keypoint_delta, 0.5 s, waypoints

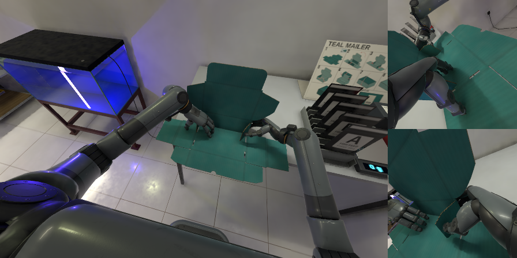R 239 533 415, -89 44 9, 14 8 99, 48, tips 17 14 124, 27 79 125, 6 78 125, -15 76 121. L 22 572 430, 4 100 6, -96 2 29, 96, tips 17 10 121, 29 -106 123, 6 -107 124, -18 -107 121. Base. Camera 1368, 0 79 61, 100 0 0

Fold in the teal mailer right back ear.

R529485497515532494522528515t500497500i501508499m500505500r500507500 L503515500493497498493503498t500497501i500500500m500497501r500500500 B500500500
